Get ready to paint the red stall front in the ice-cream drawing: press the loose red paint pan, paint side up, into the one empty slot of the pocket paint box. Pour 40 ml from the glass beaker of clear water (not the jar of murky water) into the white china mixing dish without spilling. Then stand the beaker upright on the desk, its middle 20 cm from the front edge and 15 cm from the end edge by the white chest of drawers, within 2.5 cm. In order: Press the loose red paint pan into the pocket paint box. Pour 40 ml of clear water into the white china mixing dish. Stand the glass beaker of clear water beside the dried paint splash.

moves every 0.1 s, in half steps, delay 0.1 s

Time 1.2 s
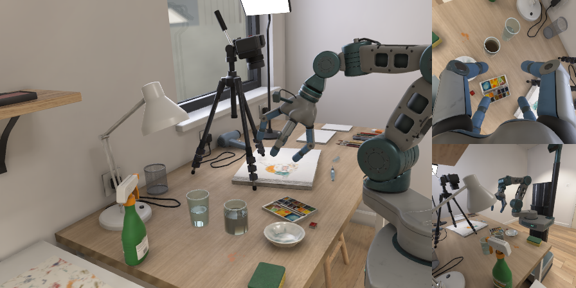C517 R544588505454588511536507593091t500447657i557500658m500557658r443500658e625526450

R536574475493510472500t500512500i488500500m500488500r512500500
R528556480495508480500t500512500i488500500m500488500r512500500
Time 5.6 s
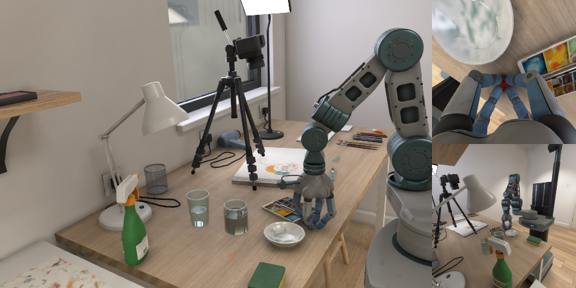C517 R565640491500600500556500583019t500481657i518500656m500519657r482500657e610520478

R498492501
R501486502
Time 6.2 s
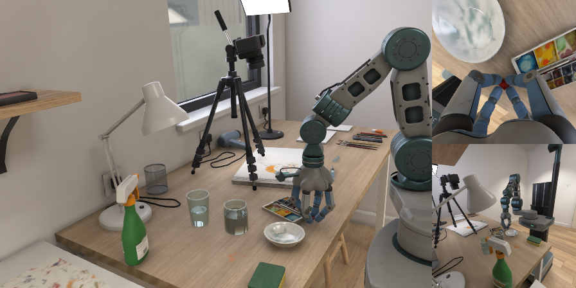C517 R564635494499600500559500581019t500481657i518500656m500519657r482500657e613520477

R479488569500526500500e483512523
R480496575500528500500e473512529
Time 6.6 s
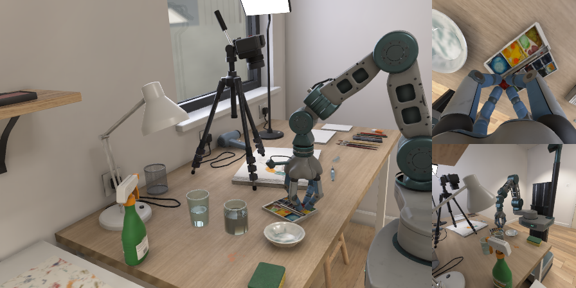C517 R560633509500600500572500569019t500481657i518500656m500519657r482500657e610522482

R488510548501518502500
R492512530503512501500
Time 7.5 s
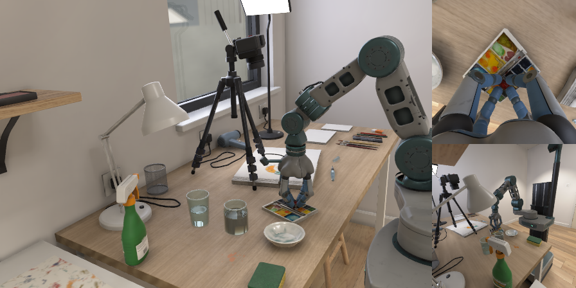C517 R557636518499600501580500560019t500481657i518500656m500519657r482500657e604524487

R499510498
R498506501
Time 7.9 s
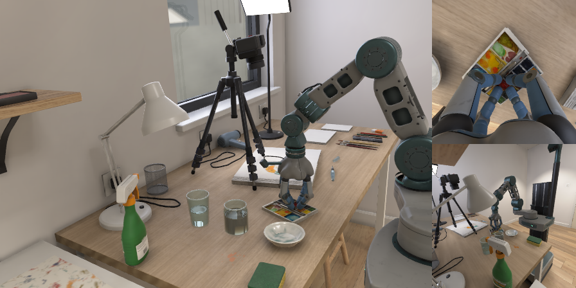C517 R557638517500600499580500560019t500481657i518500656m500519657r482500657e603525488

Rt500496500i504500500m500504500r496500500
Ri503500500
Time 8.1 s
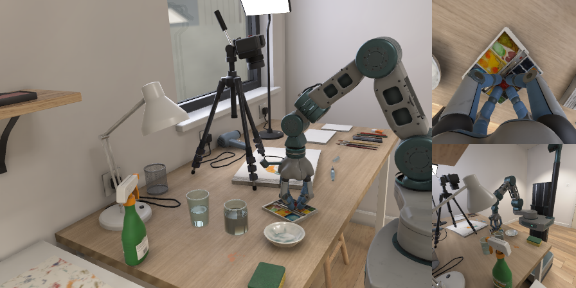C517 R557638517500600499580500560020t500480657i519500656m500520657r482500657e603525488

hold
Ri502500500r498500500
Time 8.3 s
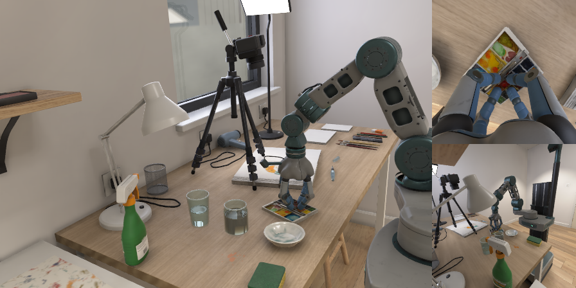C517 R557638517500600499580500560027t500477657i521500656m500523657r478500657e603525488

Ri502500501m500501500
Rr499500500
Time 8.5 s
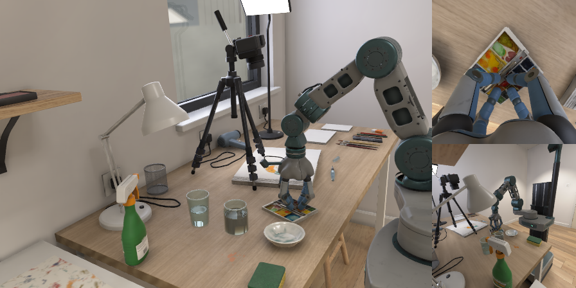C517 R557638517500600499580500560027t500477657i522500657m500523657r478500657e603525488

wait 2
R501498502t500505500i495500500m500495500r504500500
R502494503
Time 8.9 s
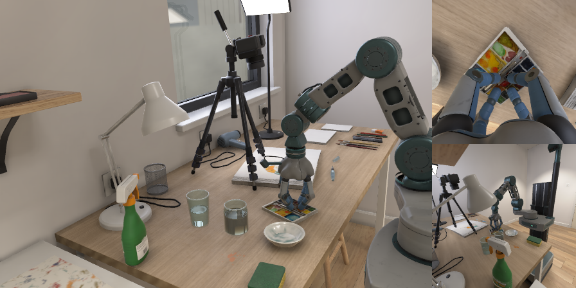C517 R557638517500600499580500560028t500477657i523500657m500523657r477500657e603525488

Rt500505500i495500500m500495500
R501498502t500505500i495500500m500495500r504500500
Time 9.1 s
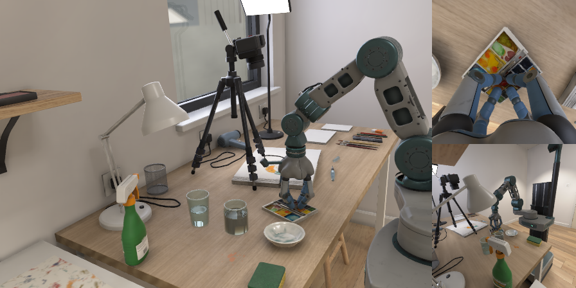C517 R557637518500600499580500560020t500481657i519500657m500520657r480500657e604525488

Rt500505500i495500500m500495500r504500500
Rt500505500i495500500m500495500
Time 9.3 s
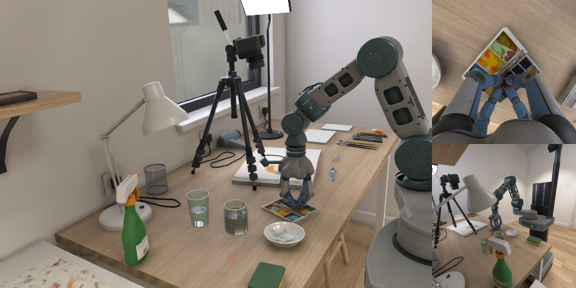C517 R558637518500600499580500560015t500484657i517500657m500517657r482500657e604525488

R500502500t500505500i495500500m500495500r504500500
R500504500t500503500i495500500m500495500r504500500
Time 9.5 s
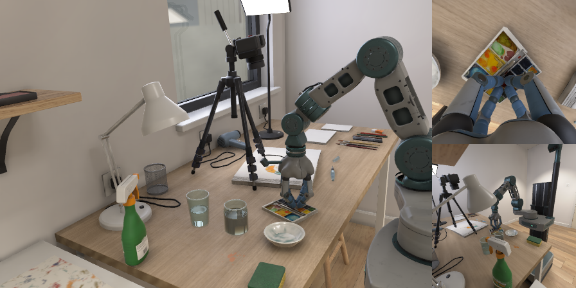C517 R558637518500600499580500560009t500486658i514500657m500514658r484500657e604525488

R500506500t500499500i495500500m500495500r504500501
R502508499i500500499m500495500r504500501
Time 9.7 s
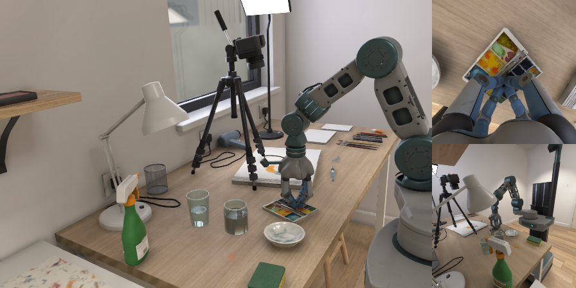C517 R558638518500600499580500560005t500488658i512500658m500512658r486500657e603525489

R500508500m500494499r505500500
R500508500i501500499r506500499
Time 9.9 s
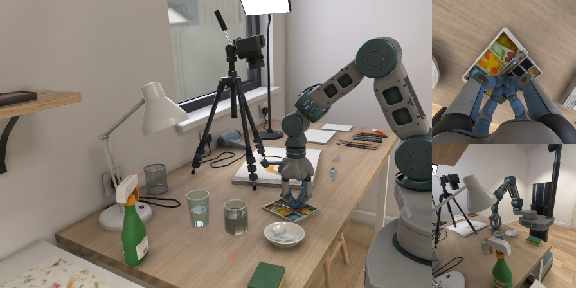C517 R558638518500600500580500560005t500486658i512500658m500511658r488500658e603525489

R500510500t500501499i497500499m500497498r503500498
Rt500505498i492500497m500493496r507500496
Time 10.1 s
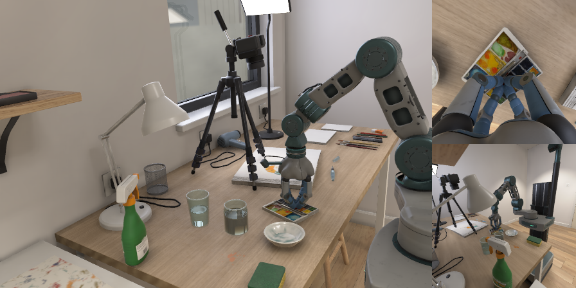C517 R558638518500600500580500560005t500486658i514500658m500510658r488500659e603525489

Rt500507496i488500494m500488493r512500493
Rt500505498i491500496m500491496r509500496
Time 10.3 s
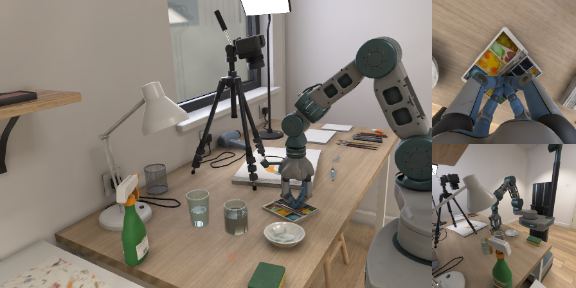C517 R558638518500600500580500560003t500488657i512500657m500510658r489500658e603525489

Rm500491496r509500496
R500504500
R500494500
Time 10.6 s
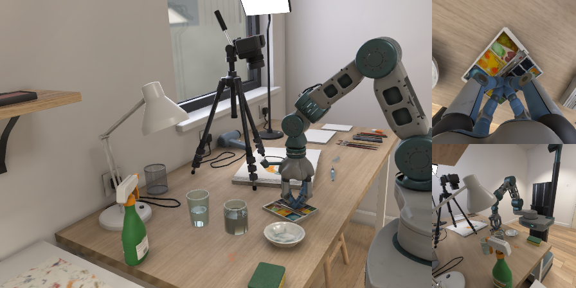C517 R558638518500600500580500560002t500488657i512500657m500509658r489500658e603525489

R497480499502498499500t500498501i495500500m500496500r501500500
R490462499503494501500t500498501
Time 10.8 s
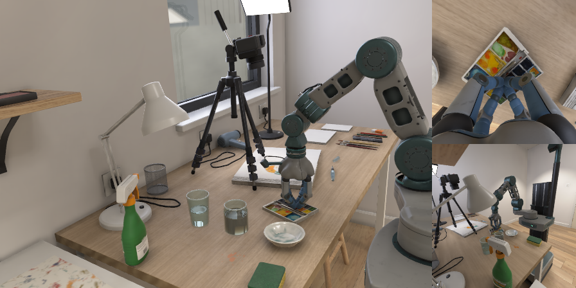C517 R558638518500600499580500560002t500489657i512500657m500509658r489500658e603525488

R479450496504488500500t500488500i512500499m500514499r488500499
R467448494509480500500t500479500i522500499m500524499r481500499
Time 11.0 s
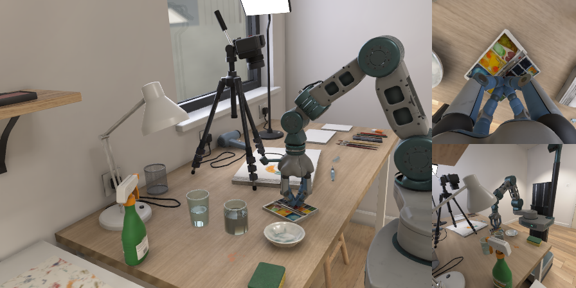C517 R557634518500600500579500562004t500487658i512500659m500510659r488500659e605524487

R456452488513474499500t500469500i537500500m500534499r468500499
R449456487516470500500t500467500i537500499m500534499r466500500
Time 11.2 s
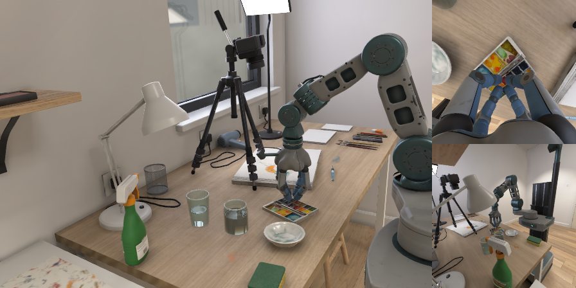C517 R554628517500600503575498567023t500477657i520500658m500519659r480500658e605523485

R446458489516468500500t500474500i529500499m500530499r469500500
R445460487516466500500t500484500
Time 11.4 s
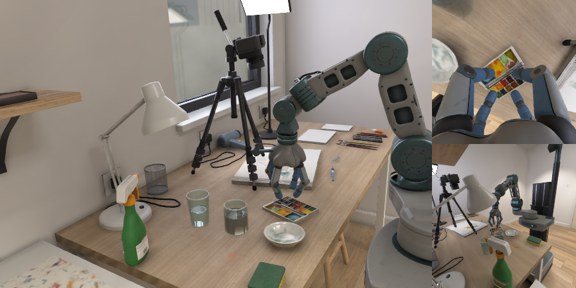C517 R549623516499600509567494574065t500456658i543500659m500540659r460500658e605522482

R445460487515466503500r490500499
R445462487515468503500
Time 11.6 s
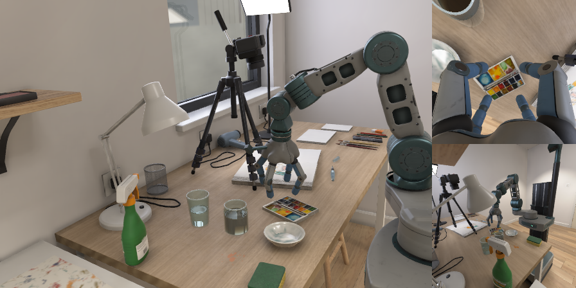C517 R541618515497599516555489583096t500442658i558500658m500557658r443500658e603521480

R441464489516468505500
R439468486515466506500
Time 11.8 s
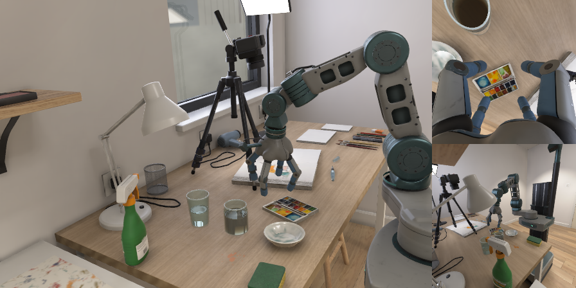C517 R537615514494598519547486587099t500441658i559500658m500559658r441500658e602521479

R440472488515468506500
R439474489514468508500
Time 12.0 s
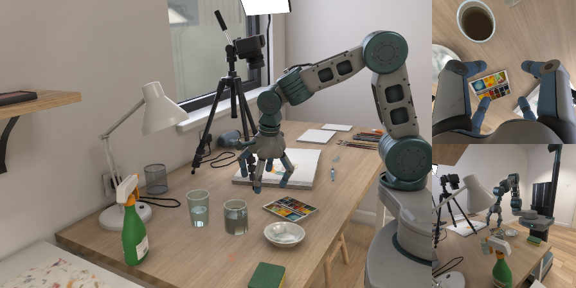C517 R530611512489597523537482591100t500441658i559500658m500559658r441500657e600521478

R438480487514468508500
R438484487514468508500
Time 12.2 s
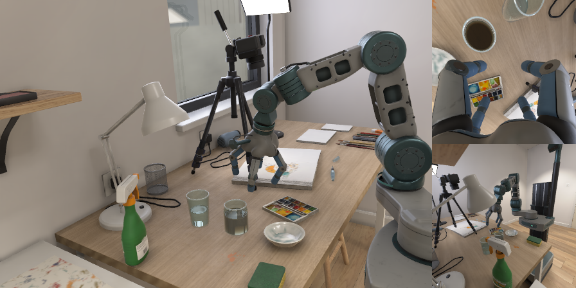C517 R524609511484595527526478594100t500441658i559500658m500559658r441500657e598521477

R438490487512468509500
R438494487511468512500
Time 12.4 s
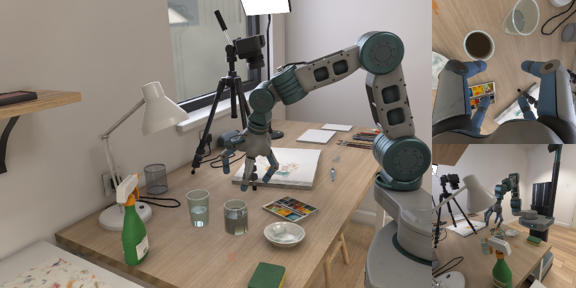C517 R517607510478593529516474595100t500441658i559500658m500559658r441500657e596521476

R439496489511470512500
R438502487510470513500
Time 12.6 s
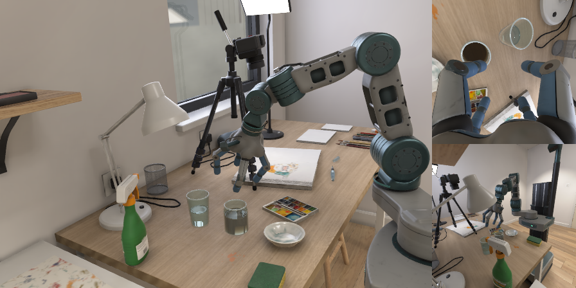C517 R510606509471591530506470595100t500441658i559500658m500559658r441500657e594521476

R436506488510468513500
R439508489510468513500
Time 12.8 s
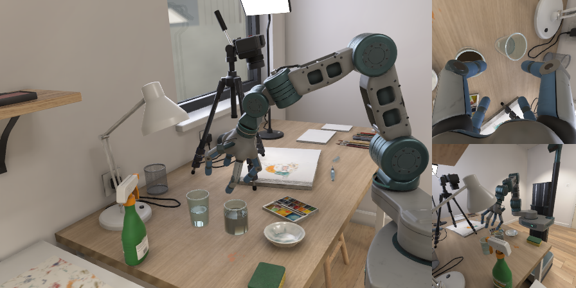C517 R503606507464589530497467594100t500441658i559500658m500559658r441500657e592522476

R441512489507470512500
R444512490505472513500
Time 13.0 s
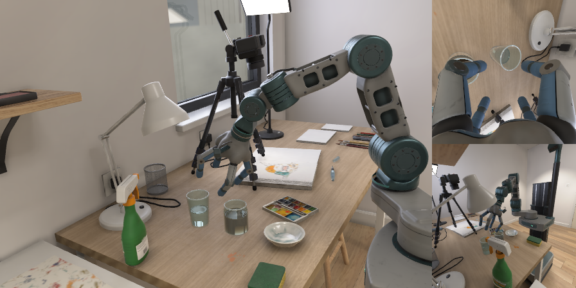C517 R497607506457586528487463592100t500441658i559500658m500559658r441500657e589523476

R455510493504476511500
R469508494504484507500
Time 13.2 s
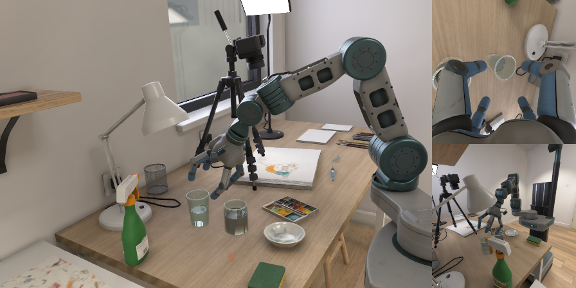C517 R490608505451583525479461590100t500441658i559500658m500559658r441500657e587524477

R483504498503492505500
hold
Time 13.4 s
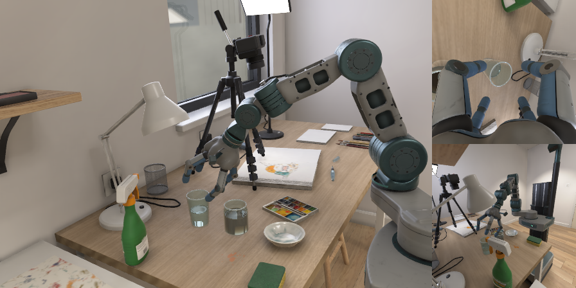C517 R486609504447582523475459587100t500441658i559500658m500559658r441500657e585525478

hold
hold
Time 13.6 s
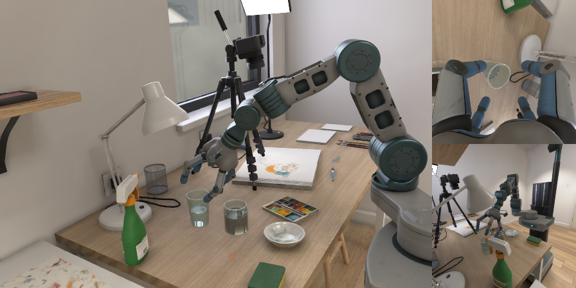C517 R485609504446581523474458587100t500441658i559500658m500559658r441500657e585525478

hold
R497518502e490512503
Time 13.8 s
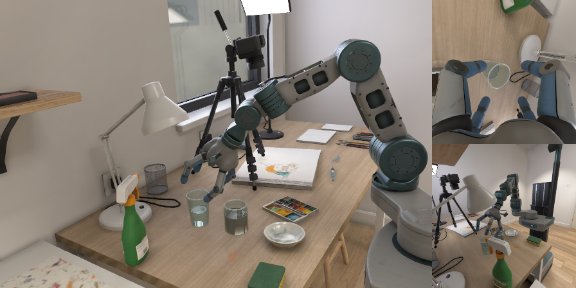C517 R486609504445581523474458587100t500441658i559500658m500559658r441500657e585525478

R492536502e484518504
R487556505498498501500
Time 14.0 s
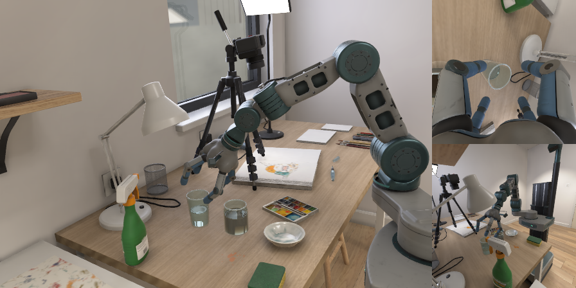C517 R485612504446581523474458587100t500441658i559500658m500559658r441500657e584525478

R483564507
R485560506
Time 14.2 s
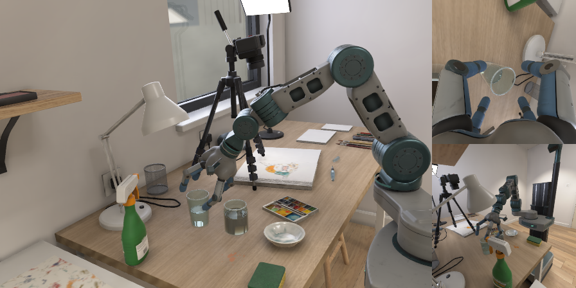C517 R484618505445581522474459587100t500441658i559500658m500559658r441500657e581528479

R489546504t500504500i495500500m500495500r505500500
R494528501
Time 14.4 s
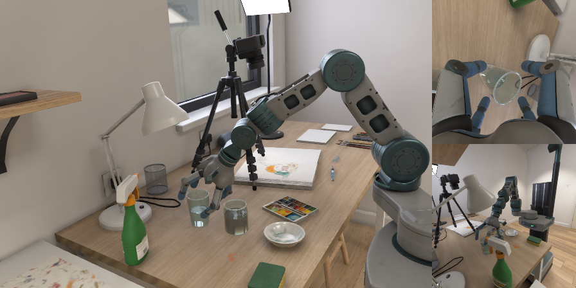C517 R482624505445581522473459587100t500441658i559500658m500559658r441500657e577530480

R497516502t500510500i490500500m500490500r511500500
R498508501t500512500i488500500m500488500r512500500
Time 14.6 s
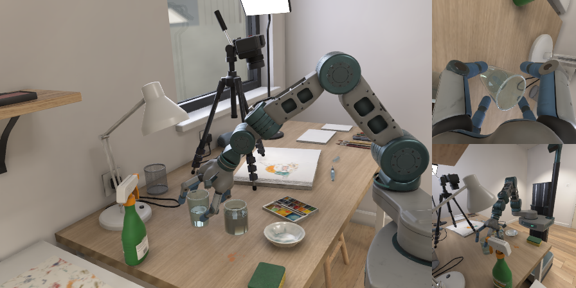C517 R481626505445581522473459587093t500444658i555500658m500555658r445500657e575532480

Rt500512500i488500500m500488500r512500500
R500502500499500498500t500513500i488500500m500488500r512500500
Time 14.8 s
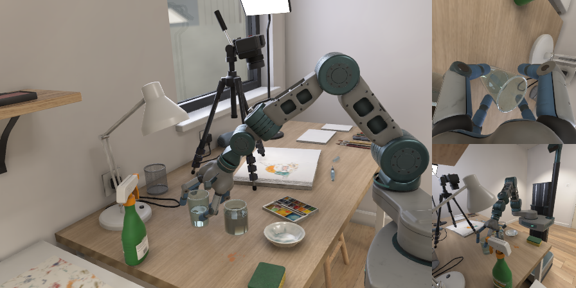C517 R481627505445581522473459587078t500452658i549500658m500549658r452500657e574532480

R500500500t500504499i496500499m500495499r504500499
Rt500510496i485500495m500485495r515500495
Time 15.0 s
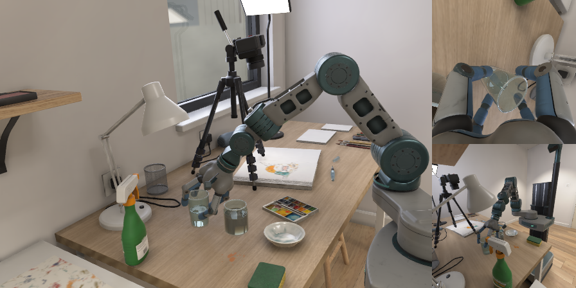C517 R481627505446581521473459587069t500456659i544500658m500544658r456500658e574532480

Rt500518493i472500490m500472490r528500490
Rt500523492i468500487m500468487r534500487
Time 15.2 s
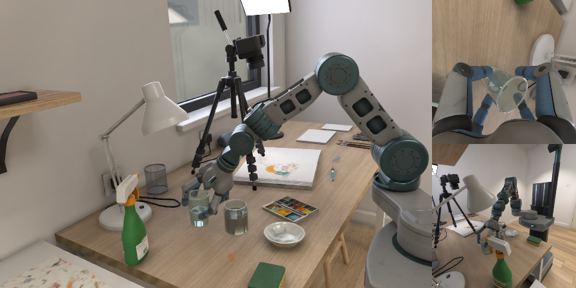C517 R481627505446581521473459587067t500457657i542500657m500542657r456500657e574532480

R500498500m500470488
R500494500i472500489
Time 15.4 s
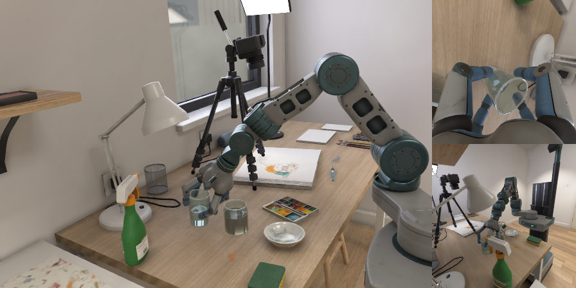C517 R481627505446581521473459587064t500457657i540500656m500540656r457500657e574532480

R502484499i473500490m500472489
R502470499
